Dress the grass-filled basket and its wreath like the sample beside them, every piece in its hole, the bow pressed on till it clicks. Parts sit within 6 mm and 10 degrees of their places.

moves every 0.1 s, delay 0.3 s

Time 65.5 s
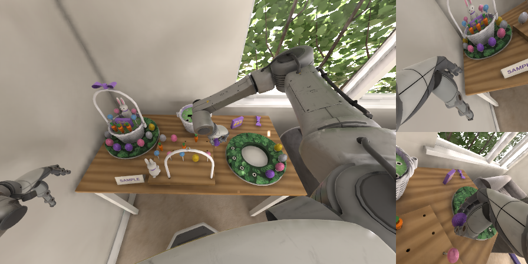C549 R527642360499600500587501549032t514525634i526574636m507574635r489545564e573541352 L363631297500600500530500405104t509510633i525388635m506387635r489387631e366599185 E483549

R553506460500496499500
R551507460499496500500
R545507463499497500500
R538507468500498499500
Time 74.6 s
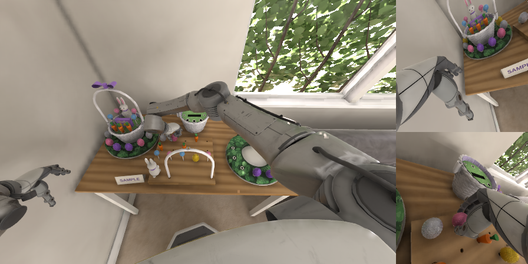C549 R461659383500600500568500573032t514526634i526574636m507574635r489544568e516564344 L364630297500600500530500405104t509510633i525388635m506387635r489387631e367599186 E483549

R501481500
R503477499
R509467496
R518460491500502500500t500505499i499496499r500500499
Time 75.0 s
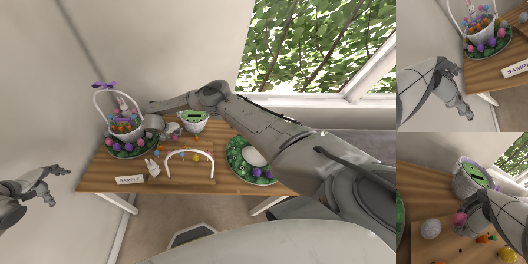C549 R461657383500600500568500573032t514526634i526574635m507574635r489545566e516562345 L364630297500600500530500405104t509510633i525388635m506387635r489387631e367599186 E483549

R533462484500504500500t500505499
R547469476499505500500t500506499m500498499
R556479472499505499500t500506499
R560487471499506499500t500506499m500498500r500501499
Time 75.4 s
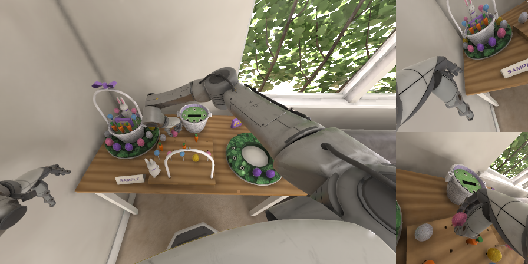C549 R466643381499600501569500572032t514526634i526574635m507574635r489545565e526549350 L364630296500600500530500405104t509510633i525388635m506387635r489387631e367599186 E483549

R560494470499507499500t500506499
R561498470499507499500
R561502470499507499500
R561504470499508499500
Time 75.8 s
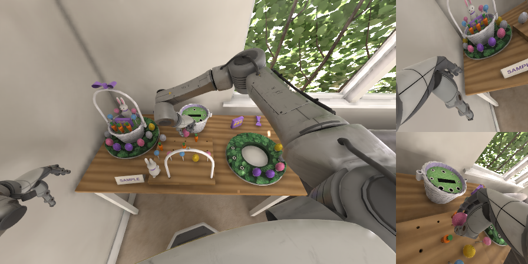C549 R488635370499600501574500567032t514526634i526574635m507574635r489545564e545541354 L364630297500600500530500405104t509510633i525388635m506387635r489387631e366599186 E483549

R561506470499508499500
R561508470499507499500
R560510470499507500500
R560512470499507499500
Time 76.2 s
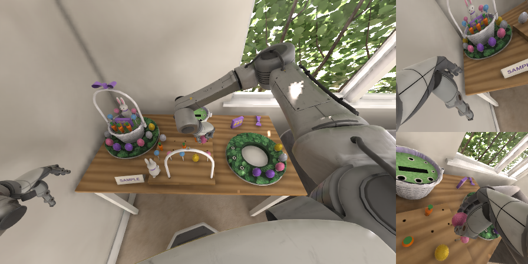C549 R509635360499600501580500560032t514526634i526574635m507574635r489546564e560540354 L363630297500600500530500405104t509510633i525388635m506387635r489387631e366599186 E483549

R559513471499506499500
R557515471499505499500
R550515474499504500500t500506499
R543514478500504500500t500506499m500498499
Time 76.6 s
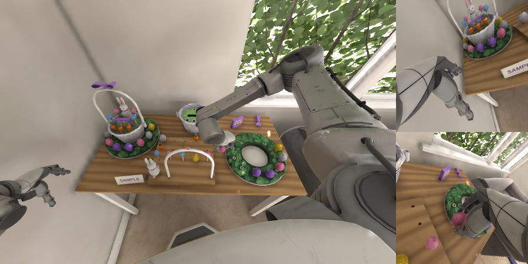C549 R536640347500600501586500551032t514526634i526574635m507574635r489546564e583541349 L363630297500600500530500405104t509510633i525388635m506387635r489387631e366599186 E483549

R532513484t500506499
R522512489t500506499
R511507494t500506499
R504502497t500506499
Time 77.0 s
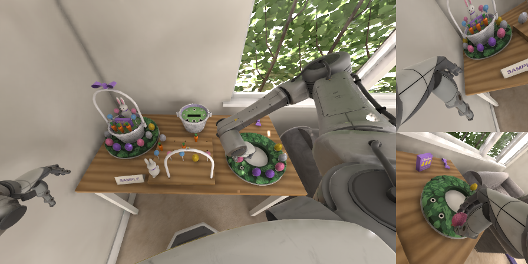C549 R554646338499600500588501547032t514526634i526574635m507574635r489546564e594543345 L363630297500600500530500405104t509510633i525388635m506387635r489387631e366599186 E483549

Rt500506499
Rt500506499
Rt499506499
Rt499506499
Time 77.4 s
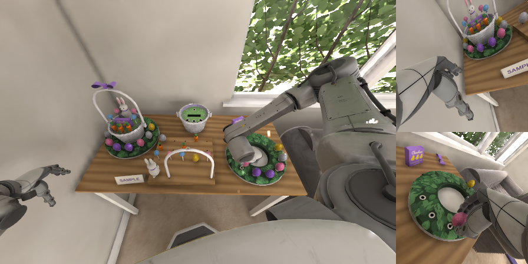C549 R560649335500600500589500546032t514526634i526574635m507573635r489546564e598545343 L363630297500600500530500405104t509510633i525388635m506387635r489387631e366599186 E483549

Rt499506499
Rt499506499
Rt499506499
Rt499506499
Rt499506499
Rt499506499
R500500499t499506499
Rt499506499
Rt499506499
Rt499506499
Rt499506499
Rt499506499
R500502499t499506499
R500507499501500499500t499506499
R500511499502500499500t499506499
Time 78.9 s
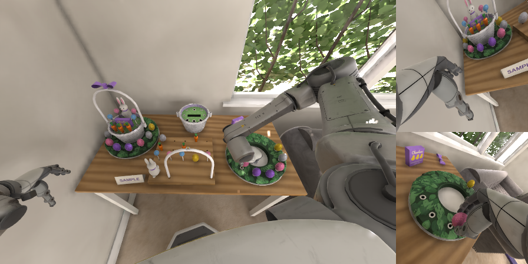C549 R559649335500600500589500546032t514526634i526574635m507573635r489546564e597545343 L363630297500600500530500405104t509510633i525388635m506387635r489387631e366599186 E483549

R500513499503500499500t499506499
R500513498502500499500t499506499
R501512499t499506499
R501509499t499506499
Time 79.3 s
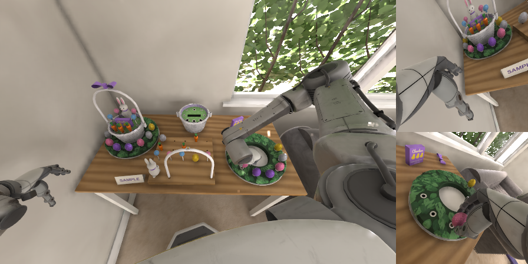C549 R559652335501600502589499546032t514526634i526574635m507573635r489546564e596548343 L363630297500600500530500405104t509510633i525388635m506387635r489387631e366599186 E483549

R501504499t499506499
Rt499506499
Rt499506499
Rt499506499
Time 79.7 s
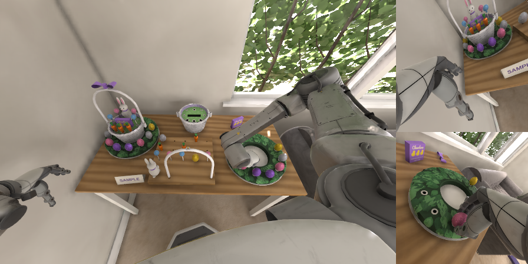C549 R559657335502600503589497546032t514526634i526574635m507573635r489546564e594553344 L363630297500600500530500405104t509510633i525388635m506387635r489387631e366599186 E483549

Rt499506499
Rt499506499
Rt499503500i500498500m500499500
R501500499t500501500i500499500m500499500
Rt500499500i500501500m500501500
hold
R501497500t500499500i500502500m500502500
R501490500t500499500m500502500
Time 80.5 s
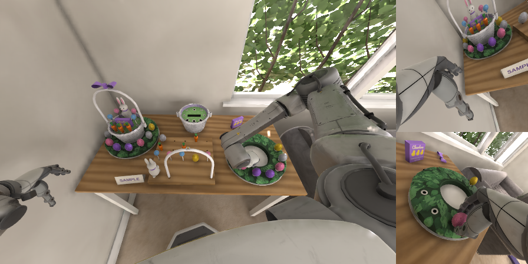C549 R559657335501600503589497546033t514525635i526574636m507573635r489546564e594553344 L363630297500600500530500405104t509510633i525388635m506387635r489387631e366599186 E483549

R500483499t499495500i500505500m500505500
R500478499t499493500i500508500m500509500r500499504
R493479504500494500500t498490500i500511500m500511501r500499505
R481482515499484500500m500509501r500499505
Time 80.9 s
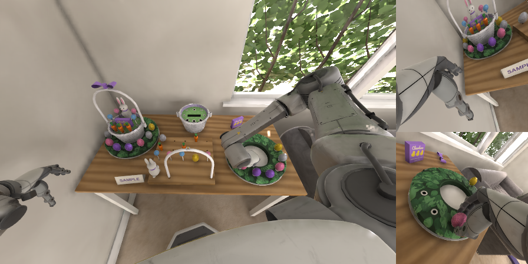C549 R559656335501600503589497546036t514524634i526576635m507575635r489546564e594551344 L363630297500600500530500405104t509510633i525388635m506387635r489387631e366599186 E483549

R473487520496475500500m500505500r500499504e483478508
R471490520494471500500
R472492517492469501500
R474493514491469502500
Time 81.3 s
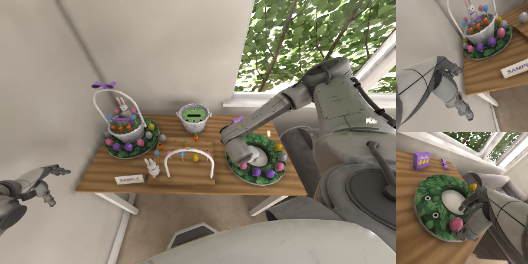C548 R555647338501600503584498555057t513514634i526587636m507587636r489544569e594545345 L363630297500600500530500405104t509510633i525388635m506387635r489387631e366599186 E483549

R477492511490469503500
R477492509490469504500
R477492507491469506500
R477492505492469507500
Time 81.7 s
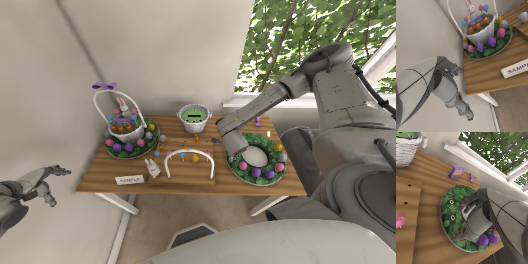C549 R544645344502600492553506584059t512513634i526588636m507589635r489544571e590536346 L363631297500600500530500405104t509510633i525388635m506387635r489387631e367599186 E483549

R478493502494469508500e507484493
R479493501496469508500e505486494
R478493499498469508500e503487496
R479493498499469508500e501490497
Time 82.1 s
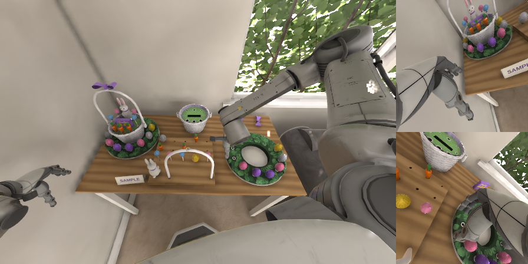C549 R534642347502598480511520597059t512513634i526588636m507589635r489544571e592528344 L363631297500600500530500405104t509510633i525388635m506387635r489387631e366599186 E483549

R479495497501469508500e498492499
R479496497502469509500e494492501
R479498496504469508500e488493504
R479499496505469507500e486495505
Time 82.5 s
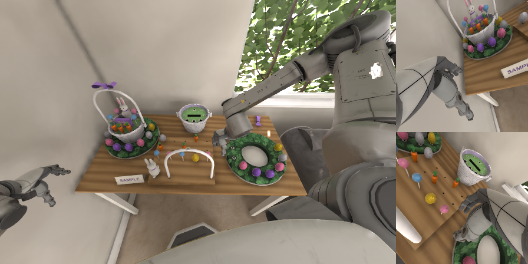C549 R524639347502597477465522591059t512513634i526588636m507589635r489544571e593522342 L363630297500600500530500405104t509510633i525388635m506387635r489387631e366599186 E483549

R479501495506469506500e486499506
R479501496507469506500e482500507
R478504497507469505500e472498510
R477507498507469504500
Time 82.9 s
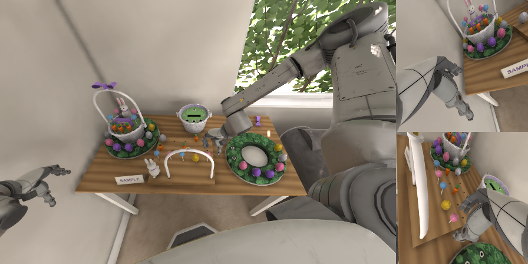C549 R515638346502599483427513567059t512513634i526588636m507589635r489544571e589519344 L363631297500600500530500405104t509510633i525388635m506387635r489387631e366599186 E483549

R475511501507469503500
R474515503506468502500
R477519504504472501500
R482522504502481500500
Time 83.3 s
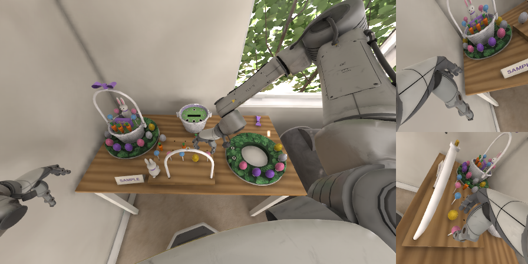C549 R506640346500600493404502529059t512513634i526588636m507589635r489544571e578518347 L363630297500600500530500405104t509510633i525388635m506387635r489387631e366599186 E483549

R490519503501489500500
R497510501
R501502500
hold
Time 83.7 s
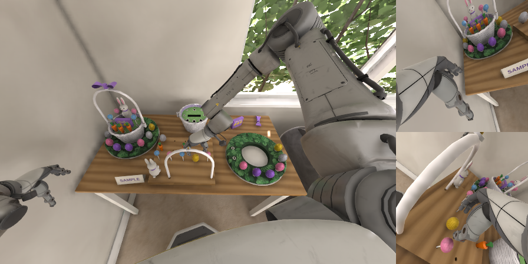C549 R496648348500600500400500491059t512513634i526588636m507589635r489544571e559521351 L363631297500600500530500405104t509510633i525388635m506387635r489387631e367599186 E483549

hold
hold
R501510499t501503500i500498500m500498500
R501520498t501506500i500495500m500495500
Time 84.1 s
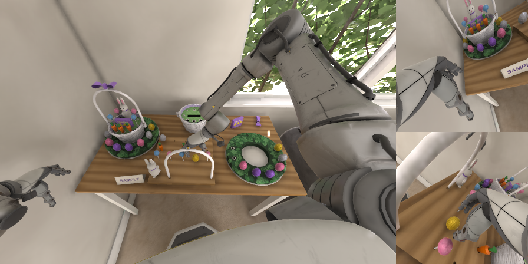C549 R495651348500600500401500487059t512513634i526588636m507589635r489544571e556523352 L363630297500600500530500405104t509510633i525388635m506387635r489387631e366599186 E483549

R501523498t502509500i500491500m500492500
R501519499t502511500i500490500m500492500e495520503
R501512499t502511500i500489500m500492500e493513502
R499506498t501504500i500495500m500495500
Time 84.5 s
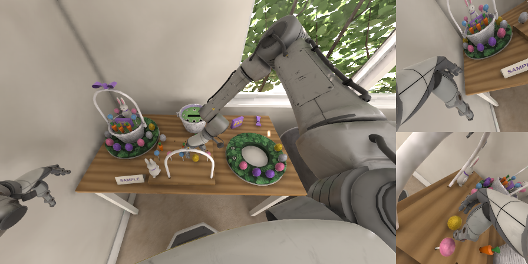C549 R495654348500600500401500487054t513515634i526586636m507585635r489544571e556527353 L363631297500600500530500405104t509510633i525388635m506387635r489387631e366599186 E483549

Rt501504500i500495500m500496500
Rt500503499i499498499m500501500
Rt501507498i499497499m500501500r500500497
Rt501507498
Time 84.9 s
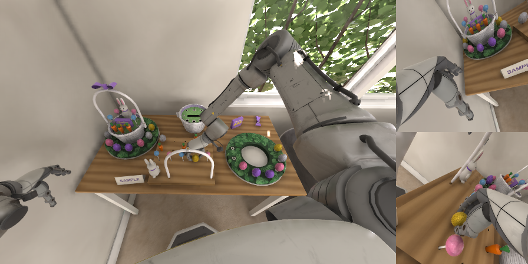C549 R495660348499600500401499487033t514526635i526575636m506574635r489544571e556533353 L363631297500600500530500405104t509510633i525388635m506387635r489387631e366599185 E483549

Rt501508499i500495500m500498500r500500497
Rt500506499r500500497
R501498499t500505499
R501494499t500505499i499495499m500499499r500501498
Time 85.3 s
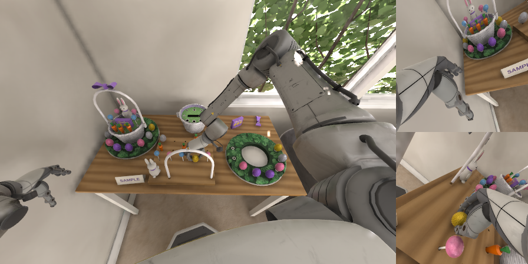C549 R495660348500600500401500487032t515527634i526575635m506574635r489544569e556533353 L363631297500600500530500405104t509510633i525388635m506387635r489387631e366599186 E483549

R501488499t500506499
R501481499t500506499
R503478502500501500500
R512478516500504500500
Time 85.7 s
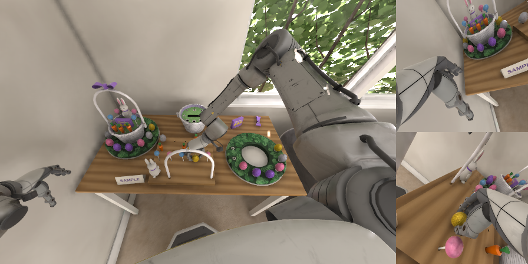C549 R495660348500600500401500487031t515526634i526574636m506573635r489544566e556532353 L363631297500600500530500405104t509510633i525388635m506387635r489387631e367599185 E483549

R524481532500509500500
R538486542500515500500
R548490542500519500500
R556492537500523500500
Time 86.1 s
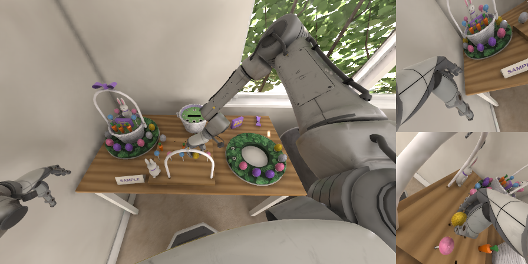C549 R497652350500600500401500490031t515526634i526574636m506573635r489545565e557524352 L363631297500600500530500405104t509510633i525388635m506387635r489387631e367599186 E483549

R561494529500525500500
R566498518500525500500t500506499
R566500507500523500500t500507499
R561502498500520499500t500507499r500500499
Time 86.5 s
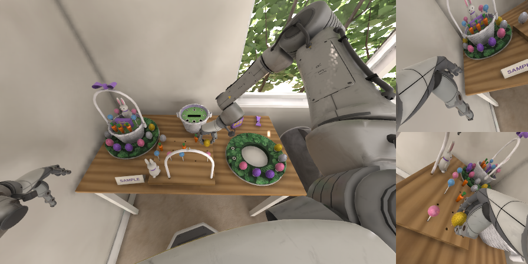C549 R514647367500600500401500515031t515526634i526574636m506573635r489545565e571519349 L363631296500600500530500405104t509510633i525388635m506387635r489387631e367599185 E483549

R552504492501515499500t500507499
R538507489501509500500t500507499
R526509490500504500500t500507499
R513506494t500507499m500498500
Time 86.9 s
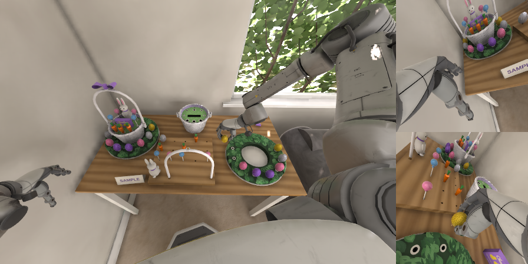C549 R540647372500600499411500547031t515526634i526574636m506573635r489545565e595520341 L363631297500600500530500405104t509510633i525388635m506387635r489387631e366599185 E483549

Rt500507499
Rt500507499r500501499
Rt500507498
Rt500507498
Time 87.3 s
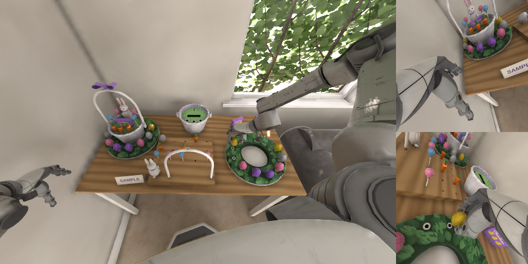C549 R552650369500600500416500554031t515526634i526574636m506573635r489545564e606524335 L363631297500600500530500405104t509510633i525388635m506387635r489387631e366599186 E483549

Rt500507498i499495498
Rt500506499
Rt500506499
Rt500506499
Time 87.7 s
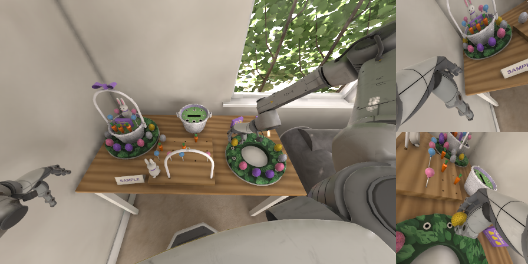C549 R552650368500600500416500554031t515526634i526574636m506573635r489545563e607523334 L363631297500600500530500405104t509510633i525388635m506387635r489387631e366599186 E483549

Rt500507499
R500500499t500507499
R500504499t500507499
R500509500501500501500t500507499
R501513500t500507499
